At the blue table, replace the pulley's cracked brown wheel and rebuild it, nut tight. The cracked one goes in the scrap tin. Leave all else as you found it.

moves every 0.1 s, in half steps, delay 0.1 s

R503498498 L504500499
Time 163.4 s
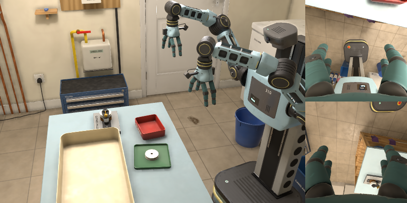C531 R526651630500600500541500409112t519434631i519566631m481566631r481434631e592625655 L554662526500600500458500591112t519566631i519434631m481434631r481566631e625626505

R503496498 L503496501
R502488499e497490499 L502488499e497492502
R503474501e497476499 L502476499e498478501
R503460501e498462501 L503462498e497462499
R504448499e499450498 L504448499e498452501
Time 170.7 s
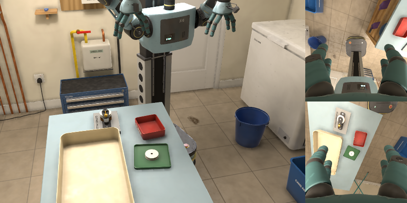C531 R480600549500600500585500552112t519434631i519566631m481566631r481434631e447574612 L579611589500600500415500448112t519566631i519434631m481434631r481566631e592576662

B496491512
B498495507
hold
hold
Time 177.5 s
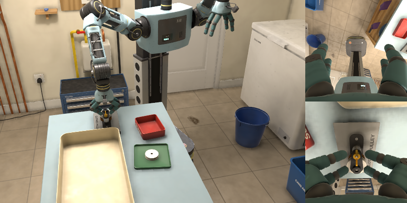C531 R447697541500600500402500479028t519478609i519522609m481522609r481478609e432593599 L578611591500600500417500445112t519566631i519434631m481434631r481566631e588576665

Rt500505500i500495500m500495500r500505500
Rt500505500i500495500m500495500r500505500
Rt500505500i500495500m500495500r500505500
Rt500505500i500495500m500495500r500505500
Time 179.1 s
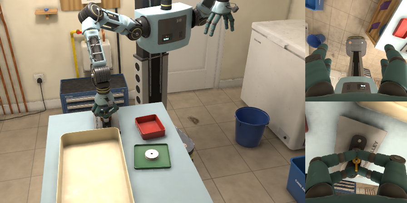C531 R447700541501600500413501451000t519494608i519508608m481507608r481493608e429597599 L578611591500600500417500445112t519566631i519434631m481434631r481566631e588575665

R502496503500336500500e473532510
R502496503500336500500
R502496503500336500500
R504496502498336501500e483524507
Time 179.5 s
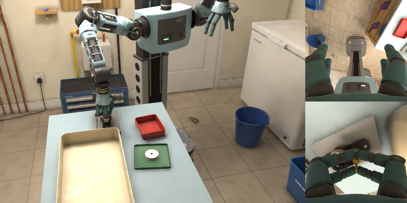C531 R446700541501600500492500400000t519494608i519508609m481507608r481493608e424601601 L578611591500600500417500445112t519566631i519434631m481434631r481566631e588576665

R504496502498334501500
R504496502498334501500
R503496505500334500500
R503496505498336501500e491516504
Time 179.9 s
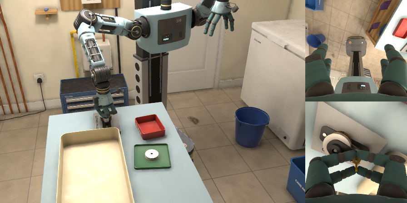C531 R446700541501600500573499432000t519494608i519508608m481507608r481493608e421605602 L578611591500600500417500445112t519566631i519434631m481434631r481566631e588576665

R503496505498344501500
R503496505499384503500
Rt500504497i500493495m500494496r500506495
R503496505500470500500t500501499i500498498m500498498r500502498
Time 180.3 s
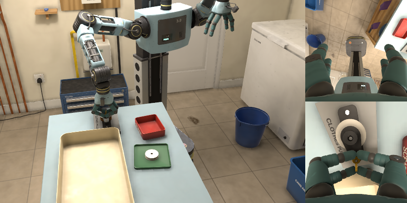C531 R446700541501600500600499508000t519493608i519508608m481507608r481493608e420607603 L578611591500600501417500445112t519566631i519434631m481434631r481566631e588576665

Rt500499500i500501500m500501500r500499500
R503496505500496500500t500497500i500503500m500503500r500497500
R503496505500508500500t500495500i500505500m500505500r500496500
R501498504500550500500t500487499i500514499m500514500r500487499
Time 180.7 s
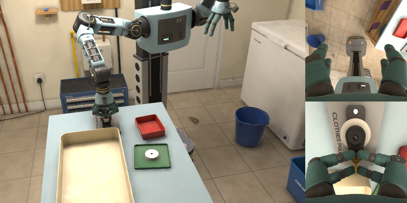C531 R447700541501600500598499522002t519491609i519510609m481509608r481490609e420608603 L578611591500600500417500445112t519566631i519434631m481434631r481566631e588576665

R501498504500598500500t500486500i500511500m500512500r500486499
R499498503500636500500t500491500r500490499e510488493
R499498503500656500500t500497501m500503500r500497500
R499498503500662500500t500501501
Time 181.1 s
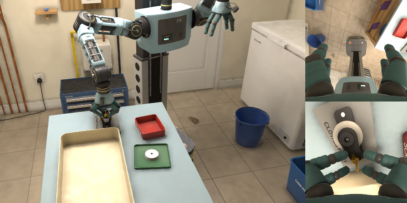C531 R447700541501600500598499482027t519478608i519521609m481520609r481478608e420607603 L579611591500600500417500445112t519566631i519434631m481434631r481566631e588576665

R499498503500664500500r500501501
R502498503500664500500e517482489
R501498502500664500500
R501498502500664500500e523476487
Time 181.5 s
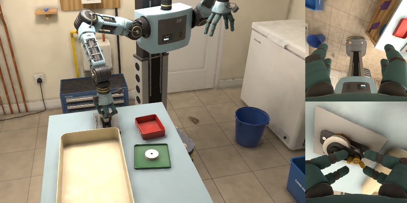C531 R447700541500600500548500412027t519479609i519522609m481521609r481478609e422604602 L579611591500600500417500445112t519566631i519434631m481434631r481566631e588576664

R499498503500664500500
R499498503500666500500e527472487
R499498503499666498500
R502498503499664498500e533470485
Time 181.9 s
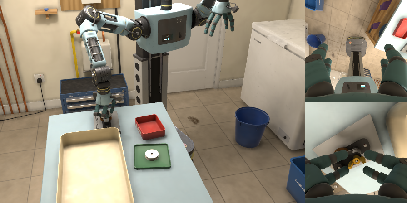C531 R447700541500600500462500408027t519479609i519522609m481521609r481478609e426600600 L579611591500600500417500445112t519566631i519434631m481434631r481566631e588576664

R501498502499656498500t500505500i500495501m500496501r500505500
R501496502500616500500
R499496503500568500500t500505500i500495500m500495500r500505500
Rt500505500i500495500m500495500r500505500
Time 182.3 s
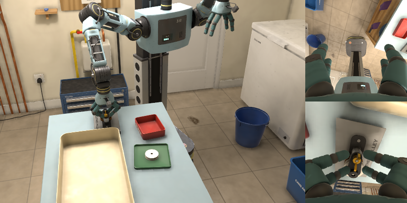C531 R447700541500600500406500467020t519482609i519519609m481519609r481481609e431595598 L579611591500600500417500445112t519566631i519434631m481434631r481566631e588576665

Rt500505500i500495500m500495500r500505500
Rt500505500i500495500m500495500r500505500
Rt500505500i500495500m500495500r500505500
Rt500505500i500495500m500495500r500505500
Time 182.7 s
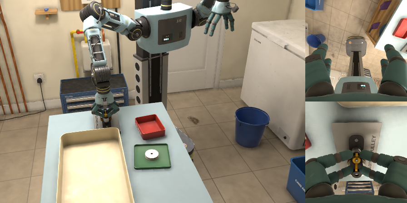C531 R447700541500600500402500479009t519488609i519513609m481513609r481487609e431595598 L578611591500600500417500445112t519566631i519434631m481434631r481566631e588576665

Rt500505500i500495500m500495500r500505500
Rt500505500i500497500m500495500r500505500
R502498503500470500500t500500499i500500499m500499500r500503500
R502500503500420500500t500502497i500495496m500496497r500503497e483516504
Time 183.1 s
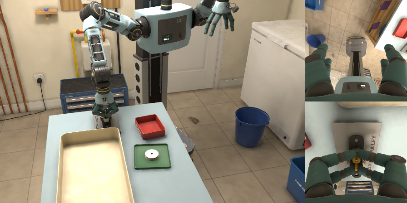C531 R447700541500600500402500479000t519493610i519510610m481509610r481492610e431595598 L579611591500600500417500445112t519566631i519434631m481434631r481566631e588576665

R499500503500376500500t500504496i500491493m500493494r500507494
R499500503500350500500t500506495i500488491m500490491r500509491
R502498503498340501500m500491493r500509493e469532511
R502498503498338501500
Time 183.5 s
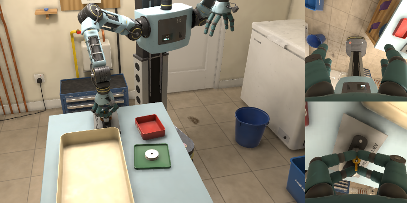C531 R447700541501600500426501432000t519494608i519509609m481507608r481493608e428598599 L578611591500600500417500445112t519566631i519434631m481434631r481566631e588576665

R502496503498336501500t500505497i500490493
R502496503500336500500e478528510
R502496503500336500500
R502496503500334500500
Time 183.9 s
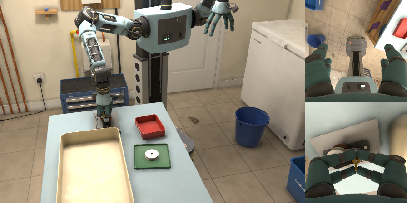C531 R446700541500600500495500400000t519494608i519508609m481507608r481493608e423602601 L578611591500600500417500445112t519566631i519434631m481434631r481566631e588576665

R502496503500334500500e486524504
R502496503498334501500
R502498503498336501500
R503498505498336501500
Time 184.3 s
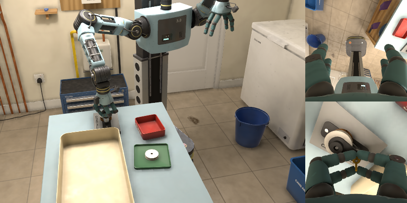C531 R446700541501600500582499443000t519494608i519508609m481507608r481493608e421606602 L578611591500600500417500445112t519566631i519434631m481434631r481566631e588576665

R503498505498366501500
R503498505500414500500i500491493
Rt500502498i500496497m500496497r500504497
R503498505500484500500t500499500i500501500m500501500r500499500
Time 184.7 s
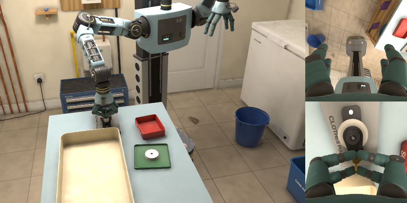C531 R446700541501600500599499514000t519494608i519508609m481507608r481493608e419608603 L578611591500600500417500445112t519566631i519434631m481434631r481566631e588576665

Rt500498500i500503500m500503500r500498500
Rt500496500i500504500m500505500r500496500
R501498504499530503500t500488500i500512500m500512500r500489500e505494497
R501498504499580503500t500485500m500512500r500486499
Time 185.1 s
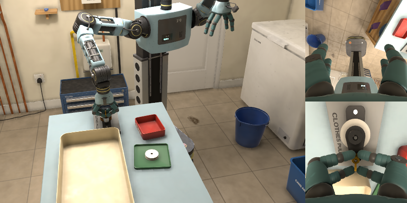C531 R447700541501600500598499522003t519491608i519511609m481509608r481489609e419609603 L579611591500600500417500445112t519566631i519434631m481434631r481566631e588576665

R499498503501624502500t500489500
R501498502500650500500t500496501m500505501r500496500e510486493
R499498503499660498500
R499498503500664500500
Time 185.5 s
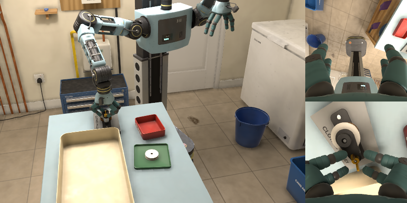C531 R447700541500600500595500469027t519478609i519521609m481521608r481477608e420607603 L579611591500600500417500445112t519566631i519434631m481434631r481566631e588576665

R501498502500664500500e514482493
R501498502500664500500
R499498503500664500500
R499498503500664500500e521476488
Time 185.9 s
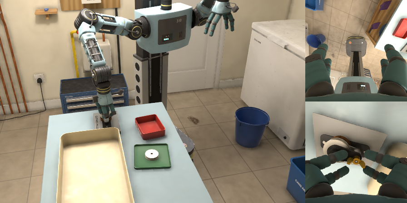C531 R447700541500600500546500411027t519478609i519522609m481521609r481478609e423604601 L579611591500600500417500445112t519566631i519434631m481434631r481566631e588576665

R501498504500666500500
R499498503500666500500
R501496502500664500500e532470486
R501496502500664500500t500502500i500499500m500499500r500501500
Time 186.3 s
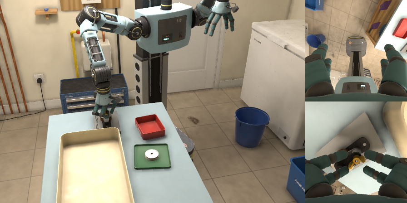C531 R447700541500600500459500409027t519478610i519522609m481521609r481478609e426600600 L578611591500600500417500445112t519566631i519434631m481434631r481566631e588576665

R501498502498634501500t500505500i500495500m500495500r500505500
R502498503498586501500t500505500
Rt500505500i500495500m500495500r500505500
R501498504500516500500t500505500i500495500m500495500r500505500
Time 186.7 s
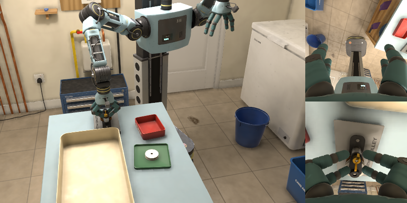C531 R447700541500600500404500472020t519482610i519518609m481518609r481481609e431595598 L579611591500600500417500445112t519566631i519434631m481434631r481566631e588576665

Rt500505500i500495500m500495500r500505500
Rt500505500i500495500m500495500r500505500
Rt500505500i500495500m500495500r500505500
Rt500505500i500495500m500495500r500505500
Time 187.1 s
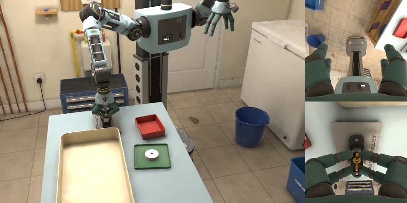C531 R447700541500600500402500479009t519488609i519513609m481513609r481487609e431595598 L578611591500600500417500445112t519566631i519434631m481434631r481566631e588576665

Rt500505500i500497500m500495500r500505500
R499498503499468498500t500505500i500501500m500495500r500505501
R501498502499420498500t500501499m500500499r500503500e482518505
R501498502498376501500t500502498i500494497m500496497r500503497
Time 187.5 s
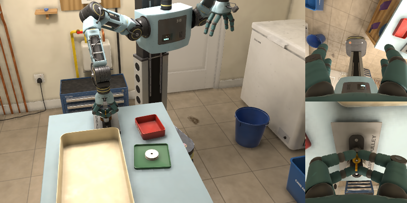C531 R447700541500600500403500476001t519493610i519511610m481508610r481492610e431595598 L578611591500600500417500445112t519566631i519434631m481434631r481566631e588576665

R499498503498350501500t500504495i500489492m500493493r500507493
R499498503498340501500t500505495i500487490m500489491r500509491e471532510
R501498502500336500500i500489492m500490493
R501496502500336500500m500491494
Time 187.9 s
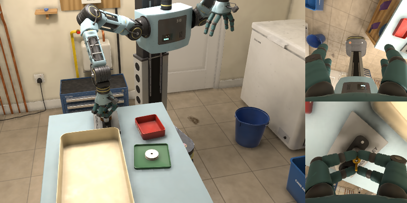C531 R447700541500600500434500425000t519494608i519510609m481507609r481493608e426599600 L578611591500600500417500445112t519566631i519434631m481434631r481566631e588576665

R502496503500336500500t500505497m500492494r500509494e480528506
R502496503500336500500
R502496503498336501500
R502496503498336501500
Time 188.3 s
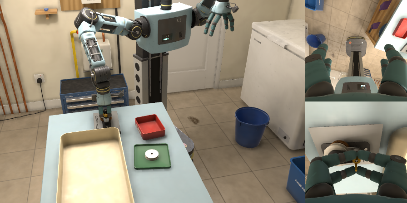C531 R446700541501600500528500404000t519494608i519509609m481507608r481492608e423603602 L578611591500600500417500445112t519566631i519434631m481434631r481566631e588575665

R503496505498334501500
R503496505500334500500e492518503
R503496505501336502500
R503496505499366503500
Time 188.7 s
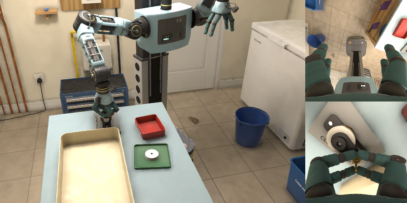C531 R446700541501600500593499462000t519494608i519509609m481507608r481492608e420607603 L578611591500600501417500445112t519566631i519434631m481434631r481566631e588575665

R503496505498414501500i500491493r500509493
Rt500502499i500495497m500496498r500504497
R503496505500484500500t500499500i500501500m500501500r500499500
R503496505500494500500t500498500i500503500m500503500r500498500
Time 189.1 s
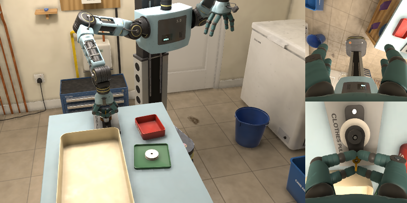C531 R446700541500600500598500519000t519494608i519509609m481507608r481492609e420608603 L578611591500600500417500445112t519566631i519434631m481434631r481566631e588576665

Rt500496500i500504500m500505500r500496500
R501498504500532500500t500488499i500512499m500512499r500489499
R501500504500580500500t500486499m500512500r500486499
R499498503500624500500t500489500i500508500r500490499
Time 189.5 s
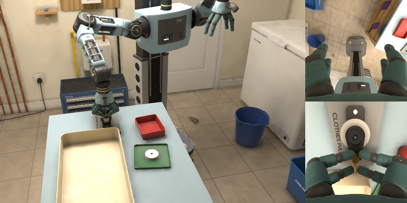C531 R447699541501600500598500519009t519489609i519514609m481512609r481487609e420608603 L579611591500600500417500445112t519566631i519434631m481434631r481566631e588576665

R499498503500650500500r500496500e510486493
R499498503500660500500t500499501
R499498503500664500500m500501500
R501498502500664500500e515482490
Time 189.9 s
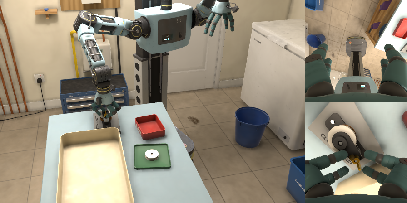C531 R447699541500600500591500459027t519478609i519521609m481521609r481477608e421606603 L578611591500600500417500445112t519566631i519434631m481434631r481566631e588576665

R502498503500664500500
R499498503500664500500
R499498503500664500500e519478490
R499498503500664500500
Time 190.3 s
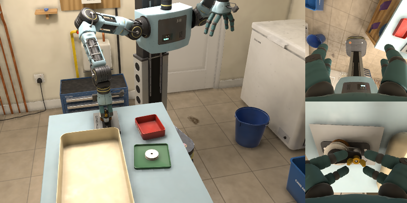C531 R447700541500600500515500401027t519478609i519522609m481521609r481478609e423603601 L579611591500600500417500445112t519566631i519434631m481434631r481566631e588576665

R499498503500664500500e527472487
R502498503500666500500
R502498503497664499500t500501500i500499500m500499500r500501500
R501498502498634501500t500505500i500495500m500495500r500505500e530474487
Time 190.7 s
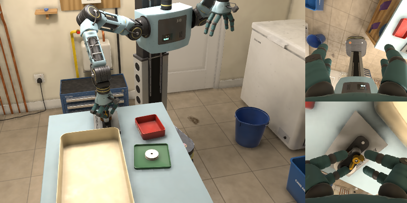C531 R447700541500600501432500427027t519478609i519522609m481521609r481478609e427599599 L579611591500600500417500445112t519566631i519434631m481434631r481566631e588576665

R499498503500586500500
R499498503500542500500t500505500i500495500m500495500r500505500
Rt500505500i500495500m500495500r500505500
Rt500505500i500495500m500495500r500505500
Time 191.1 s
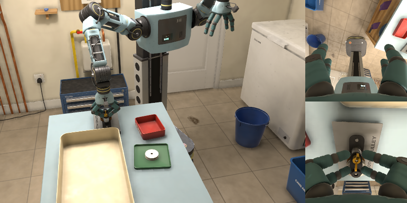C531 R447700541500600500403500477018t519483609i519517609m481517609r481482609e431595598 L579611591500600500417500445112t519566631i519434631m481434631r481566631e588576665

Rt500505500i500495500m500495500r500505500
Rt500505500i500495500m500495500r500505500
Rt500505500i500495500m500495500r500504500
Rt500505500i500495500m500495500r500505500
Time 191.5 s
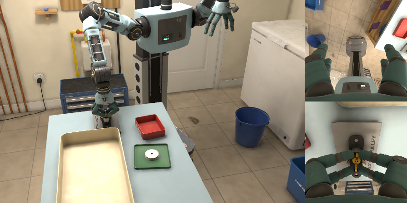C531 R447700541500600500402500479006t519489609i519512609m481511609r481488609e431595598 L578611591500600500417500445112t519566631i519434631m481434631r481566631e588576665

R502498503500486500500t500505500i500501500m500495500r500504500
R502496503500442500500t500500499i500499499m500499500r500501500
R502498503500394500500t500502498i500494496m500497497r500504497e475524509
R499498503500360500500t500504495i500489492m500493493r500508493
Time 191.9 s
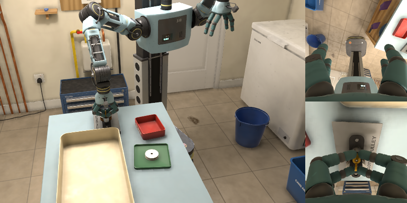C531 R447700541500600500403500475001t519494610i519511610m481507609r481491609e430596598 L578611591500600500417500445112t519566631i519434631m481434631r481566631e588576665

R499498503500344500500t500505495i500488491m500491492r500509492e472530511
R502496503498338501500t500505496i500490493
R502496503498336501500m500492495r500508495
R502496503500334500500i500491494
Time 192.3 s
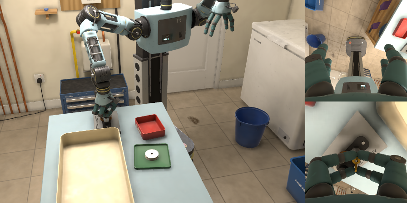C531 R447700541500600500454500411000t519494607i519509608m481506608r481492608e425600600 L578611591500600501417500445112t519566631i519434631m481434631r481566631e588576665

R502496503500334500500t500504497e481526508
R502496503500334500500
R502496503500336500500
R502496503500336500500
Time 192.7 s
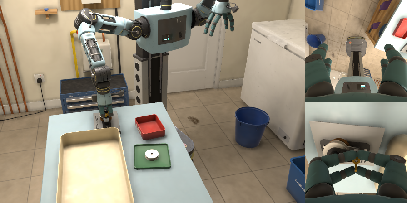C531 R446700541500600500541500409000t519494607i519509609m481506608r481492608e422604602 L578611591500600500417500445112t519566631i519434631m481434631r481566631e588576665

R502496503498336501500
R502496503498334501500e492514503
R503496505498350501500
R503496505500394500500
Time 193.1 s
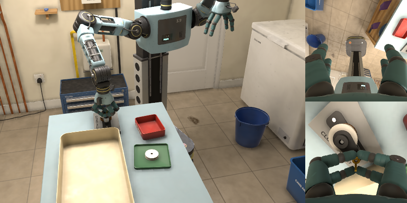C531 R447700541500600500597499475000t519494608i519509609m481506608r481492608e420607603 L578611591500600500417500445112t519566631i519434631m481434631r481566631e588576665

Rt500503498i500494496m500495496r500505496
R501496504500474500500t500501499i500499499m500499499r500501499
Rt500499500i500502500m500502500r500499500
Rt500497500i500504500m500504500r500497500
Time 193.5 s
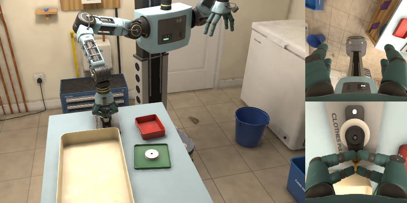C531 R447699541501600500598499520000t519493608i519509609m481506608r481491609e419608603 L578611591500600500417500445112t519566631i519434631m481434631r481566631e588575665

R501498504501514502500t500493500i500506500m500508500r500494500
R501498504501560502500t500487500i500513499m500514500r500486499
R499498503500608500500t500488501i500510500
R499498503500642500500i500506500r500493500e508488494
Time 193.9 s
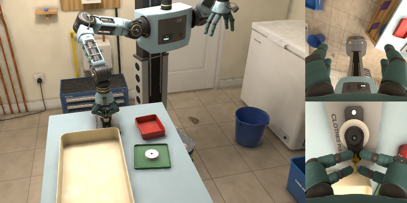C531 R447699541500600500599500514013t519486608i519515609m481514609r481484609e419608603 L579611591500600500417500445112t519566631i519434631m481434631r481566631e588575665

R501498502500658500500m500503500r500499500
R502498503500662500500
R499498503500664500500e513484491
R499498503500664500500
